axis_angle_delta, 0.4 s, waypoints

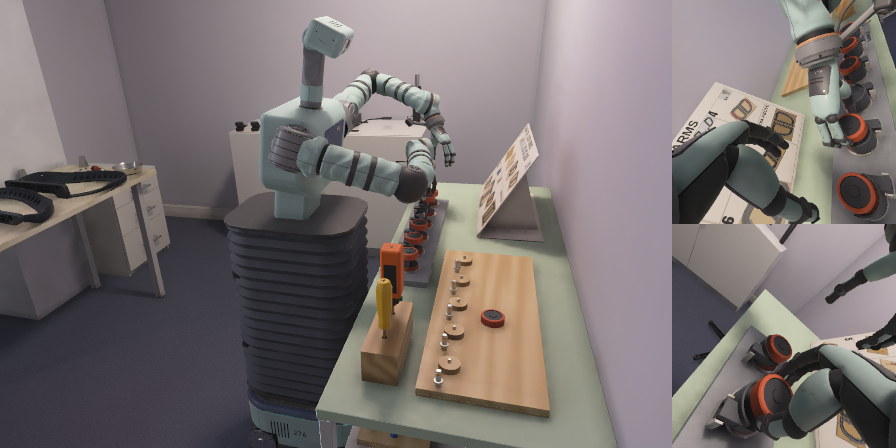R 361 201 89, 1 3 -100, 26 96 3, 43, tips 13 11 104, 20 66 106, 6 66 105. L 392 300 180, 0 0 -100, -71 71 0, 66, tips 13 0 105, 20 -78 106, 5 -79 106. Base. Camera 542 -1339 661, -29 87 -40, 96 29 -5

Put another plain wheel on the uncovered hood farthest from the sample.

right position: 0.0 0.0 -1.3; gripper: 2.8; thumb: 0.1 2.1 -0.4; index: -0.1 -1.1 -0.1; middle: 0.0 -1.1 -0.3
left position: 0.1 -0.1 0.0; rotation: 0.78 -0.56 0.29 0.5; thumb: 0.0 0.0 0.0; index: 0.0 -0.1 0.0; middle: 0.0 0.0 0.0
base: 0.0 0.0 0.0
